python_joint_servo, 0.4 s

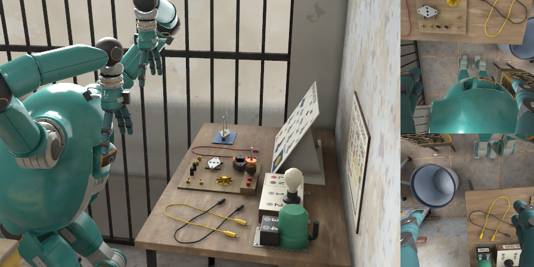R joints 28 134 40 121 -34 94 147, 297 -224 307, 0 0 -100, 0 100 0, 126, tips 0 -75 146, 12 74 147, -12 74 147. L joints 161 61 -72 104 -38 107 0, 295 75 402, 0 0 -100, 0 -100 0, 126, tips 0 75 145, 12 -74 147, -12 -74 147. Torso joints 383. Base. Camera 777 -1304 778, -21 91 -37, 98 22 -1
right.servo_j([0.487, 2.347, 0.694, 2.107, -0.598, 1.633, 2.558])
right.gripper.move(0.126)
right.move_thumb(0.000, -0.075, 0.146)
right.move_index(0.012, 0.074, 0.147)
right.move_middle(-0.012, 0.074, 0.147)
left.servo_j([2.807, 1.064, -1.256, 1.819, -0.659, 1.867, 0.004])
left.gripper.move(0.126)
left.move_thumb(0.000, 0.075, 0.145)
left.move_index(0.012, -0.074, 0.147)
left.move_middle(-0.012, -0.074, 0.147)
torso.move(0.383)
base.move(0.000, 0.000, 0.000)

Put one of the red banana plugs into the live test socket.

right.servo_j([0.486, 2.349, 0.695, 2.107, -0.597, 1.632, 2.558])
left.servo_j([2.767, 1.141, -1.292, 1.886, -0.699, 1.840, 0.077])
left.gripper.move(0.108)
left.move_thumb(0.000, 0.062, 0.146)
left.move_index(0.012, -0.061, 0.147)
left.move_middle(-0.012, -0.061, 0.147)
